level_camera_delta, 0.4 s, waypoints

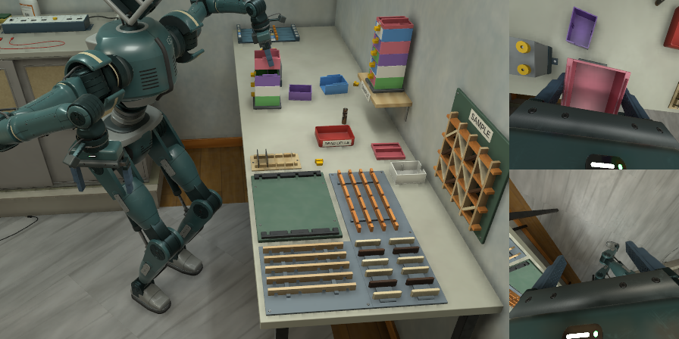R -370 714 918, 1 100 0, -100 1 9, 110. L 54 758 1794, 27 96 0, 1 -1 -100, 91. Base. Camera 960, -1 59 81, 100 1 0

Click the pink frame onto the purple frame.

R500500500500500500500 L500509502500500500494 B500500500
